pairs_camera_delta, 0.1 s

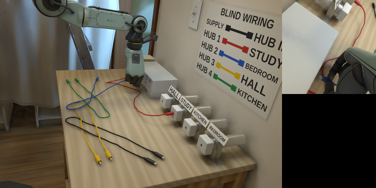R -38 -60 1109, -24 53 81, 14 85 -51, 0, tips 21 44 127, 25 67 130, 8 54 76, -14 52 67. Base. Camera 1315, 11 -89 -44

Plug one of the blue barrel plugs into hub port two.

position x=+4 y=-1 z=+1 rotation rx=+0.0 ry=+0.1 rz=-0.1 thumb thumb_x=+4 thumb_y=+18 thumb_z=-9 index index_x=+4 index_y=-19 index_z=-13 middle middle_x=+0 middle_y=+0 middle_z=+0 ring ring_x=+0 ring_y=+0 ring_z=+0 | base forward=+0 left=+0 turn_left=+0.0
